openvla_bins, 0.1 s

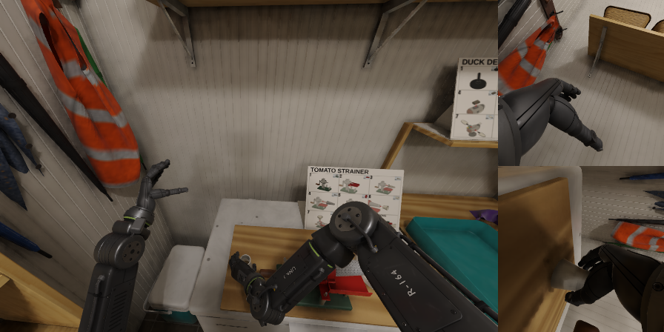R -14 358 607, 20 6 98, -97 -13 21, 52, tips 13 7 105, 18 71 106, 4 71 106, -11 71 102, -23 71 92. L -211 29 474, 69 -40 61, 61 77 -18, 81, tips 13 10 103, 18 -89 104, 3 -90 105, -11 -90 102, -24 -88 86. Base. Camera 683, 0 -84 -54

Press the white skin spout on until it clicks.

128 128 128 128 128 128 99 128 129 128 128 126 128 128 126 128 128 127 128 128 127 128 128 128 128 128 128 128 255 128 128 128 128 128 128 128 128 128 128 128 128 128 128 128 128 128 128
